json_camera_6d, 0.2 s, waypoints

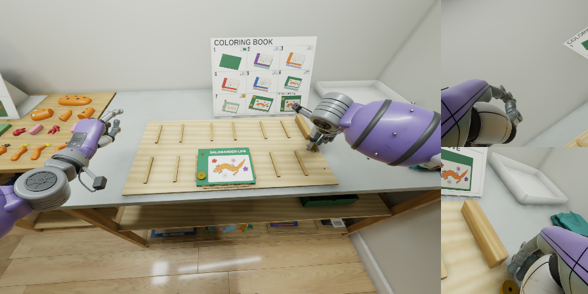R 335 -12 571, 0 65 76, 81 -45 38, 35, tips 15 22 124, 24 72 125, 6 72 125, -10 40 66. L -320 -46 492, 3 -14 99, -3 99 14, 0, tips 33 -78 95, 29 -110 121, 5 -40 64, -10 -38 59. Base. Head -3 49. Camera 458, 0 -65 -76
{"right": {"position": [0.335, -0.012, 0.571], "rotation": [-0.592, -0.611, 0.526, 0.806, -0.450, 0.384], "gripper": 0.035, "thumb": [0.015, 0.022, 0.124], "index": [0.024, 0.072, 0.125], "middle": [0.006, 0.072, 0.125], "ring": [-0.010, 0.040, 0.066]}, "left": {"position": [-0.320, -0.046, 0.492], "rotation": [0.999, 0.035, -0.027, -0.031, 0.990, 0.138], "gripper": 0.000, "thumb": [0.033, -0.078, 0.095], "index": [0.029, -0.110, 0.121], "middle": [0.005, -0.040, 0.064], "ring": [-0.010, -0.038, 0.059]}, "base": [0.000, 0.000, 0.000], "head": [-0.060, 0.862]}

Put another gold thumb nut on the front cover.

{"right": {"position": [0.335, -0.009, 0.574], "rotation": [-0.592, -0.611, 0.526, 0.806, -0.451, 0.384], "gripper": 0.035, "thumb": [0.015, 0.023, 0.124], "index": [0.024, 0.071, 0.125], "middle": [0.006, 0.072, 0.125], "ring": [-0.010, 0.040, 0.066]}, "left": {"position": [-0.320, -0.046, 0.493], "rotation": [0.999, 0.034, -0.029, -0.029, 0.990, 0.138], "gripper": 0.000, "thumb": [0.032, -0.078, 0.095], "index": [0.029, -0.110, 0.121], "middle": [0.005, -0.040, 0.064], "ring": [-0.010, -0.038, 0.059]}, "base": [0.000, 0.000, 0.000], "head": [-0.076, 0.860]}
